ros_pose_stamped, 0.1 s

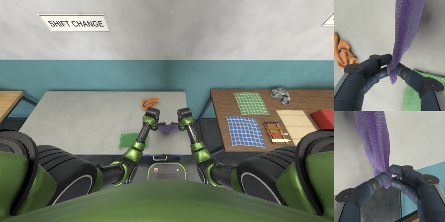R 465 -112 957, 39 0 -92, 92 -1 39, 0, tips 0 -9 143, 12 8 146, -12 7 145. L 465 92 958, 39 0 -92, -92 1 -39, 0, tips 0 11 143, 12 -3 146, -12 -4 145. Base. Head 0 60. Camera 100 0 1822, 50 0 -87, 0 -100 0
right_pose: {position: {x: 0.4647, y: -0.1123, z: 0.9570}, orientation: {x: 0.695, y: 0.691, z: 0.142, w: 0.141}}
right_gripper: {position: 0.0002}
right_thumb: {thumb_x: 0.0000, thumb_y: -0.0094, thumb_z: 0.1433}
right_index: {index_x: 0.0115, index_y: 0.0084, index_z: 0.1461}
right_middle: {middle_x: -0.0115, middle_y: 0.0074, middle_z: 0.1454}
left_pose: {position: {x: 0.4653, y: 0.0920, z: 0.9582}, orientation: {x: -0.690, y: 0.696, z: -0.139, w: 0.143}}
left_gripper: {position: 0.0000}
left_thumb: {thumb_x: 0.0000, thumb_y: 0.0106, thumb_z: 0.1435}
left_index: {index_x: 0.0115, index_y: -0.0030, index_z: 0.1457}
left_middle: {middle_x: -0.0115, middle_y: -0.0038, middle_z: 0.1452}
base: {forward: 0.0000, left: 0.0000, turn_left: 0.000}
head: {pan: -0.001, tilt: 1.047}

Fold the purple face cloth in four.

right_pose: {position: {x: 0.4607, y: -0.1124, z: 0.9493}, orientation: {x: 0.695, y: 0.691, z: 0.142, w: 0.141}}
right_gripper: {position: 0.0000}
right_thumb: {thumb_x: 0.0000, thumb_y: 0.0195, thumb_z: 0.1245}
right_index: {index_x: 0.0115, index_y: -0.0172, index_z: 0.1317}
right_middle: {middle_x: -0.0115, middle_y: -0.0159, middle_z: 0.1320}
left_pose: {position: {x: 0.4613, y: 0.0930, z: 0.9506}, orientation: {x: -0.690, y: 0.696, z: -0.139, w: 0.143}}
left_thumb: {thumb_x: 0.0000, thumb_y: -0.0186, thumb_z: 0.1251}
left_index: {index_x: 0.0115, index_y: 0.0208, index_z: 0.1315}
left_middle: {middle_x: -0.0115, middle_y: 0.0185, middle_z: 0.1327}
base: {forward: 0.0000, left: 0.0001, turn_left: 0.000}
